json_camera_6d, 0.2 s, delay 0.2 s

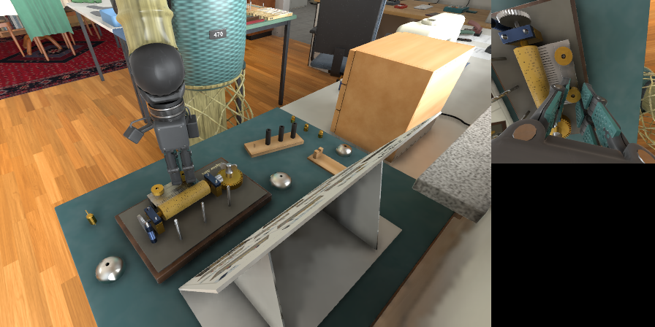R -140 18 583, 2 76 65, -24 -63 74, 22. Base. Camera 470, -1 -76 -65
{"arm": {"position": [-0.140, 0.018, 0.583], "rotation": [-0.972, 0.167, -0.168, -0.236, -0.630, 0.740], "gripper": 0.022}, "base": [0.000, 0.000, 0.000]}

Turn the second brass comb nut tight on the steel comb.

{"arm": {"position": [-0.140, 0.018, 0.584], "rotation": [-0.997, 0.068, -0.043, -0.077, -0.650, 0.756], "gripper": 0.013}, "base": [0.000, 0.000, 0.000]}
